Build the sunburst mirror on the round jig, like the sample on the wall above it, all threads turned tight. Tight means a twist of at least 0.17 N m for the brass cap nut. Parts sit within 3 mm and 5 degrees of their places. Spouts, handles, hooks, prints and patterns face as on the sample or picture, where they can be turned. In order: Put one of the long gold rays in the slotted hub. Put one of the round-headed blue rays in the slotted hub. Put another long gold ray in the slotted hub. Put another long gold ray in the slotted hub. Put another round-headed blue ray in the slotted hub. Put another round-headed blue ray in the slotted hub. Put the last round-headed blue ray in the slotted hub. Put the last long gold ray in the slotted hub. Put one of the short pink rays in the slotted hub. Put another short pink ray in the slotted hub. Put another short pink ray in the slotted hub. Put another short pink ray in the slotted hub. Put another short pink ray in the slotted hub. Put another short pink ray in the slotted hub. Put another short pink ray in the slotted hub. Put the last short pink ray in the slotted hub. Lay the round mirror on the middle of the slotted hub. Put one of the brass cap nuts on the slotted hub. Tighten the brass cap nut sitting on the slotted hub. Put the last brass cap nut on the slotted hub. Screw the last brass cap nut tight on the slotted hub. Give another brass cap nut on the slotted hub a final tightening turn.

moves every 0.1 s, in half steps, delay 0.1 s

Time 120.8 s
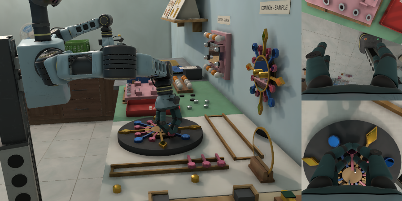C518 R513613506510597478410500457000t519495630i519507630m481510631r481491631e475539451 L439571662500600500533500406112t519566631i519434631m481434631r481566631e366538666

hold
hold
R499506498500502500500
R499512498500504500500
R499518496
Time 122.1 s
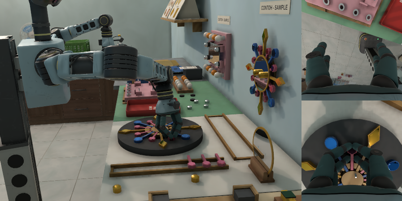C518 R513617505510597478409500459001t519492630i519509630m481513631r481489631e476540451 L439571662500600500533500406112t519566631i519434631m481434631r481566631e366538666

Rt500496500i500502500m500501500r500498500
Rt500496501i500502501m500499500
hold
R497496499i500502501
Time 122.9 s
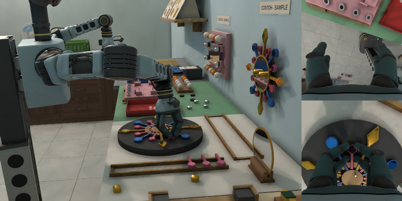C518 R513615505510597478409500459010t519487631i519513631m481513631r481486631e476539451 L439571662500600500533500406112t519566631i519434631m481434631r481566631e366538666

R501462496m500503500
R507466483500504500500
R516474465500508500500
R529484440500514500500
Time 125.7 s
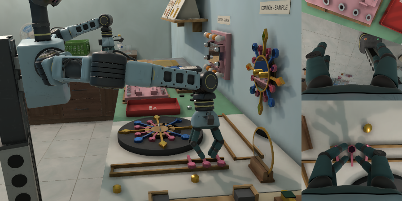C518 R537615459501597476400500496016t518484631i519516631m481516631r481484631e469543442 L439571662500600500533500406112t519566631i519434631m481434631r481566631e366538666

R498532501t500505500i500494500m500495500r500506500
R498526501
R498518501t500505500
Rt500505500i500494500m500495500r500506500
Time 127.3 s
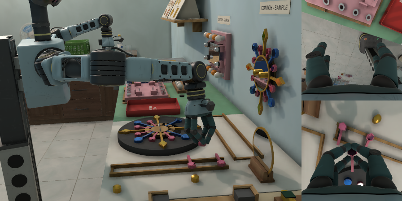C518 R535607480514597479419500442000t518493631i519506630m481511631r481491632e469540442 L439571662500600500533500406112t519566631i519434631m481434631r481566631e366538666

R474498647503390501500
R472498650503388501500
R470502650501388502500i500496498e532486547
R469506653502388499500
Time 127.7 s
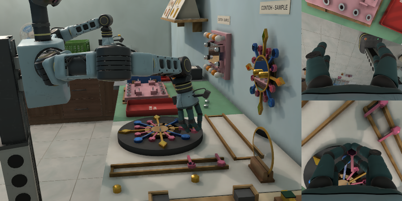C518 R532607502522597490462499408000t518493631i519506630m481511631r481491632e473538448 L439571662500600500533500406112t519566631i519434631m481434631r481566631e366538666

R468514651502390499500
R469520640502400499500
R470524623503410501500i500497499
R475524598503428501500
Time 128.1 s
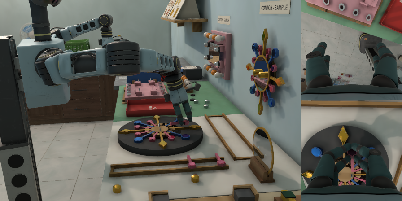C518 R527610526524597504519499402000t518493631i519506630m481511631r481491632e479538458 L439571662500600500533500406112t519566631i519434631m481434631r481566631e366538666

R481520573503446501500
R487512544502468499500
R492506520502484499500
hold
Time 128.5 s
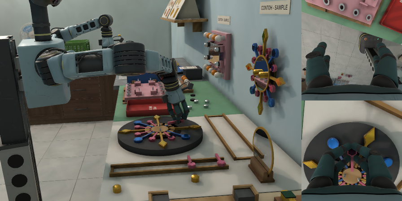C518 R524613536522597510542499409000t518493631i519506630m481511631r481491632e482539463 L439571662500600500533500406112t519566631i519434631m481434631r481566631e366538666

hold
R499500498
hold
hold
hold
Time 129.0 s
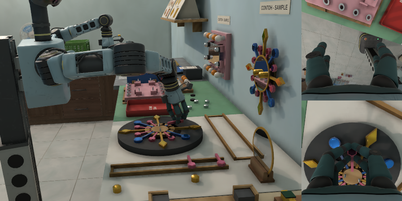C518 R524613536522597510543500410000t518493631i519506630m481511631r481491632e482539463 L439571662500600500533500406112t519566631i519434631m481434631r481566631e366538666

hold
R499498496
hold
hold
R499500496
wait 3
R497506499
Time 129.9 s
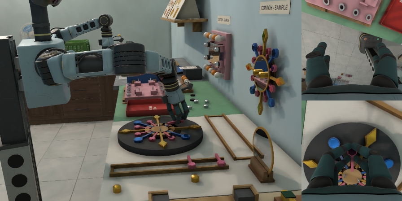C518 R524613536522597510543500410000t518493631i519506630m481511631r481491632e481540462 L439571662500600500533500406112t519566631i519434631m481434631r481566631e366538666

R497512499
R497518499
R497520499
R497518499
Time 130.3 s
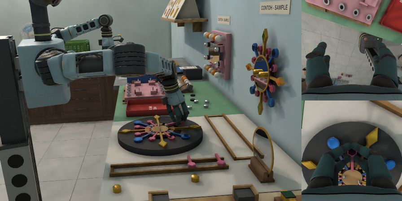C518 R524615536522597510543500410000t518493631i519506630m481511631r481491632e482541463 L439571662500600500533500406112t519566631i519434631m481434631r481566631e366538666

R499514498
Rt500500499i500499499m500496498r500504498
Rt500497500i500504500m500499499r500499499
Rt500495501i500507501m500502500r500496500
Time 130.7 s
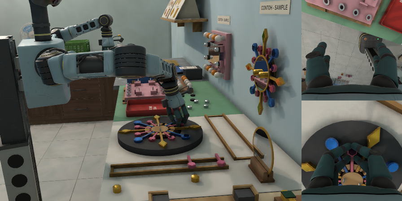C518 R524617536522597510543500410000t518491630i519508630m481511631r481490631e482541463 L439571662500600500533500406112t519566631i519434631m481434631r481566631e366538666

Rt500495501
Rm500502500r500497500
hold
Ri500501500
hold
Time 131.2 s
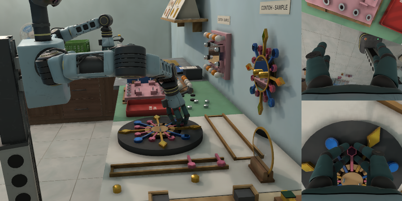C518 R524617536522597510543500410010t518487631i519513631m481513631r481486631e482541463 L439571662500600500533500406112t519566631i519434631m481434631r481566631e366538666

R497494497
R499490496
R499480498r500501500
R499472498t500497500i500504500m500503500r500497500
R497464499
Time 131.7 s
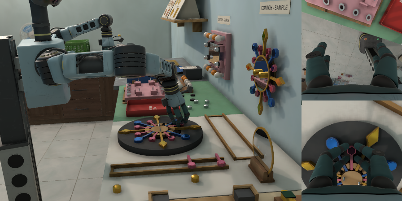C518 R524615536522597510543500410011t518486631i519513631m481514631r481486631e482540462 L439571662500600500533500406112t519566631i519434631m481434631r481566631e366538666

R499462496500502500500i500503500
R505466482500514500500e496484495
R513474462500528500500e491484484
R525484433500548500500
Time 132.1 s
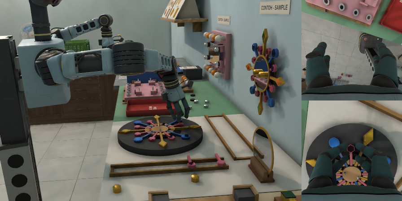C518 R525609533523597509537500407016t518484631i519516631m481516631r481483631e481538461 L439571662500600500533500406112t519566631i519434631m481434631r481566631e366538666

R533492407500564500500
R542496382500584500500
R548498363500598500500
R551500351500608500500
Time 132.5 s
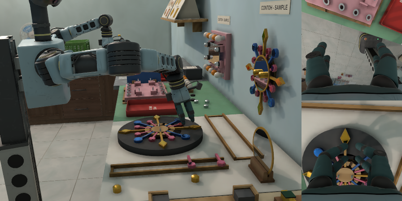C518 R533608513524597498488501401016t518484631i519516631m481516631r481483631e477538454 L439571662500600500533500406112t519566631i519434631m481434631r481566631e366538666

R550500348498610501500e482502470
R548500348498612501500
R546500349498612501500
R545506351497612499500
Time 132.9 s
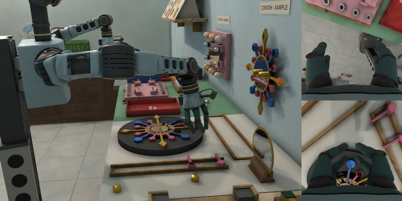C518 R541608488517597484431500428016t518484631i519516631m481516631r481483631e474539449 L439571662500600500533500406112t519566631i519434631m481434631r481566631e366538666

R541512352497610499500
R537518366497602499500
R532522383497590499500
R525522408497572499500
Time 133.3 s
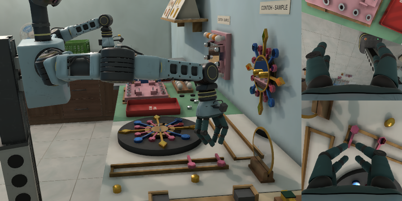C518 R547612466505597477403500476016t518484631i519516631m481516631r481483631e475542449 L439571662500600500533500406112t519566631i519434631m481434631r481566631e366538666

R518518431497554499500
R510512459497532499500
hold
hold
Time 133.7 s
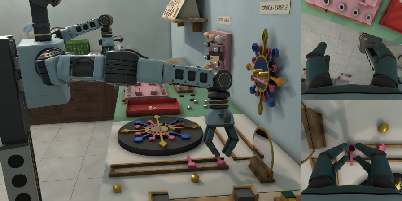C518 R549614459501597476400500495016t518484631i519516631m481516631r481483631e476544451 L439571662500600500533500406112t519566631i519434631m481434631r481566631e366538666

hold
R498498501500500500500
hold
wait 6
R498510501
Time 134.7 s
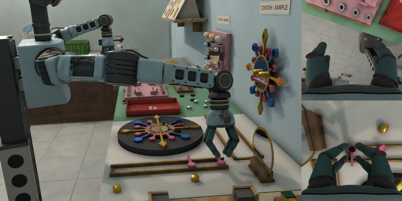C518 R549614459501597476400500495016t518484631i519516631m481516631r481483631e477544452 L439571662500600500533500406112t519566631i519434631m481434631r481566631e366538666

R496522499500498500500
R496532499
R497532499t500506500i500494500m500495500r500506500
R498526501
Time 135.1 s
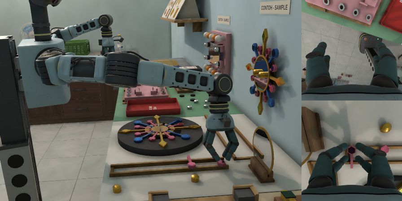C518 R549618459501597475400500494015t518485631i519516631m481516631r481484631e477545452 L439571662500600500533500406112t519566631i519434631m481434631r481566631e366538666

R498518501m500495500r500506500
R498510501t500506500i500494500m500495500r500506500
Rt500506500i500494500m500495500r500506500
Rt500506500i500494500m500499500r500501500
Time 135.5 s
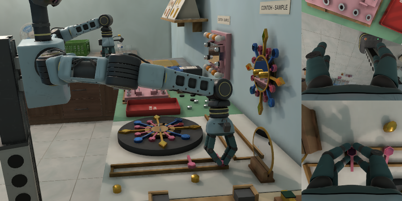C518 R549621459501597476400500494000t518493631i519509631m481511632r481490632e477546453 L439571662500600500533500406112t519566631i519434631m481434631r481566631e366538666

R497498499t500502499i500497499m500496499r500505498
R497488499t500504497i500493496m500491496r500510495
R496474501500498500500t500508495i500487492m500485493r500516492
R494458513502486499500t500509494i500485491m500483491r500518491e495478491
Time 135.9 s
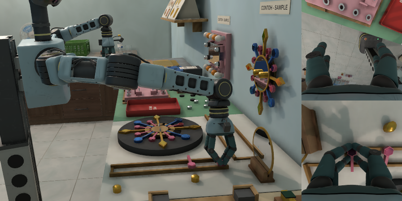C518 R549619459501597476400500494000t518494630i519506631m481510631r481491631e477546452 L439571662500600500533500406112t519566631i519434631m481434631r481566631e366538666

R486448530502472499500t500509496e489468485
R479442553500450500500i500486493e483468478
R471442572500432500500i500487493m500484492
R463456596500412500500
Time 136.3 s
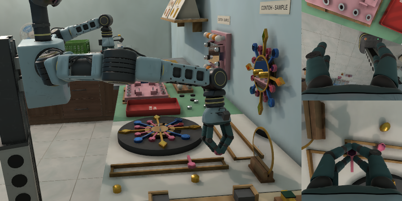C518 R547610467507597477404500471000t518495630i519506630m481510631r481491631e474541448 L439571662500600500533500406112t519566631i519434631m481434631r481566631e366538666

R458476610500396500500
R453490622500388500500t500502499i500495498m500493497r500508497
R450496627500384500500t500500499i500499499m500495498r500505498
R447498630501382502500m500495498e501494502
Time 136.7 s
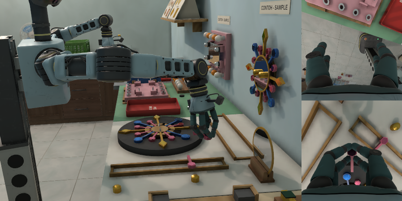C518 R540607486520597484438500422000t518494630i519507630m481511631r481491631e472540445 L439571662500600500533500406112t519566631i519434631m481434631r481566631e366538666

R446500633501382502500t500500499e508492512
R444500633503382501500e512492517
R440500635503382501500e516492524
R438500633503382501500
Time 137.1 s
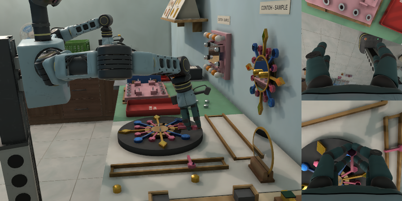C518 R531607508524597499500499400000t518493630i519507630m481511631r481491631e473538448 L439571662500600500533500406112t519566631i519434631m481434631r481566631e366538666

R436500634503382501500t500502500
R433506633503382501500
R432514629503384501500i500497499
R435520619502392499500
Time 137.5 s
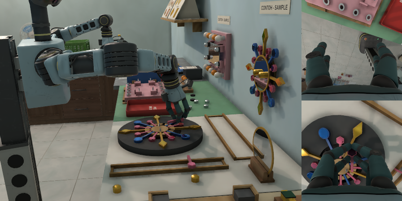C518 R519609533518597516568499427000t518493630i519507630m481511631r481491631e478538455 L439571662500600500533500406112t519566631i519434631m481434631r481566631e366538666

R443524604502404499500
R453524582503424501500e523506553
R464520560503442501500e518506543
R477512535503464501500
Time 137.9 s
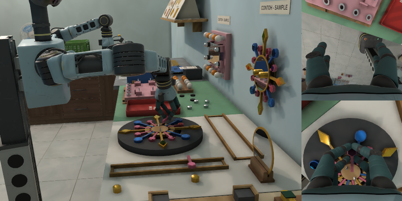C518 R512612547509597522593500462000t518493630i519507630m481511631r481491631e482539463 L439571662500600500533500406112t519566631i519434631m481434631r481566631e366538666

hold
R495502504
hold
hold
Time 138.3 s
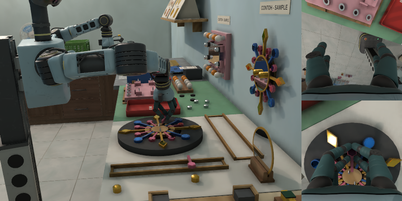C518 R511613548508597523594500467000t518493630i519507630m481511631r481491631e482540465 L439571662500600500533500406112t519566631i519434631m481434631r481566631e366538666

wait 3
R499500496
hold
R499500496
hold
hold
R499506496
R499514496
R499520498
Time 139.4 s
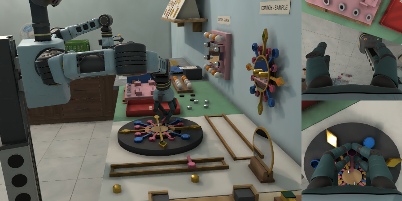C518 R511614548508597523594500467000t518493630i519507630m481511631r481491631e482540465 L439571662500600500533500406112t519566631i519434631m481434631r481566631e366538666

R499520498
R499516498
R497512499
Rt501500500i500499500m500496499r500504498
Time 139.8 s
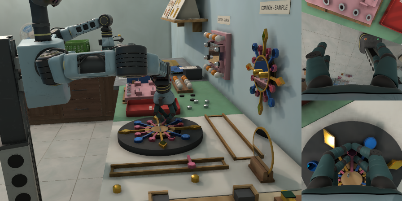C518 R511617548508597523594500467000t518493630i519507630m481511631r481490631e483542465 L439571662500600500533500406112t519566631i519434631m481434631r481566631e366538666

Rt500496500i500503500m500500499r500499499
R499500498t500494501i500506501m500502500r500497500
Rm500502500r500497500
Rm500502500r500497500
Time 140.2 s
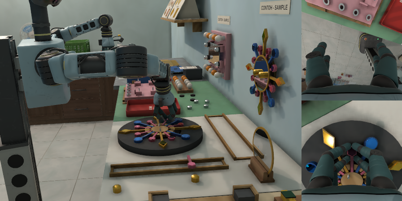C518 R511617548508597523594500467005t518489631i519510631m481512631r481488631e483542465 L439571662500600500533500406112t519566631i519434631m481434631r481566631e366538666

Rt500498500r500498500
R499496496r500499500
R499490496
R499480498
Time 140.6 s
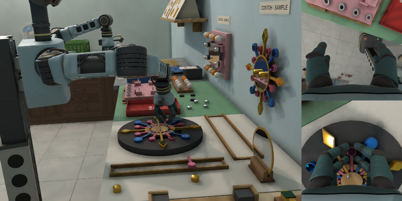C518 R511617548508597523594500467010t518487631i519513631m481513631r481486631e483542465 L439571662500600500533500406112t519566631i519434631m481434631r481566631e366538666

R497472499t500497500i500504500m500503500r500497500
R497464499
R499462496500502500500
R503466484500514500500
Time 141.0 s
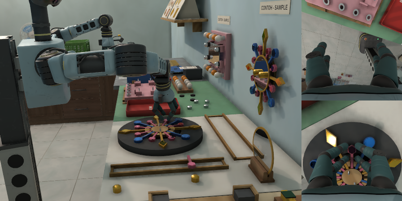C518 R511612548508597523594500467016t518484631i519516631m481516631r481484631e482540464 L439571662500600500533500406112t519566631i519434631m481434631r481566631e366538666

R508474466500530500500
R513482443500550500500
R519490421500570500500
R524496398500590500500
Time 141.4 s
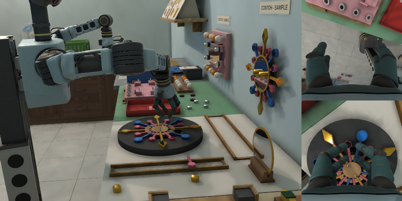C518 R513608540513597521584500445017t518484631i519516631m481516631r481484631e480538458 L439571662500600500533500406112t519566631i519434631m481434631r481566631e366538666

R529500381500604500500e466498440
R530500371498612501500e462498439 Le503502501
R529500367498616501500e461500443
R526500364498618501500
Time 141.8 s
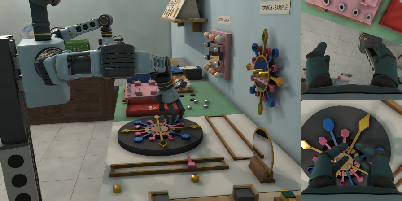C518 R519608520522597510537501407017t518484631i519517631m481516631r481484631e473538447 L439571662500600500533500406112t519566631i519434631m481434631r481566631e366538666

R524500364498618501500
R521500363498618501500
R519500364498618501500
R517500362497620499500
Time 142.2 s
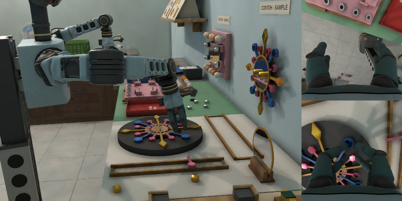C518 R523608497523597494471501404017t518484631i519517631m481516631r481484631e466541439 L439571662500600500533500406112t519566631i519434631m481434631r481566631e366538666

R514500365498620501500
R512504366498620501500e476508478
R511510370498616501500e482506485
R508518382498608501500e489502491
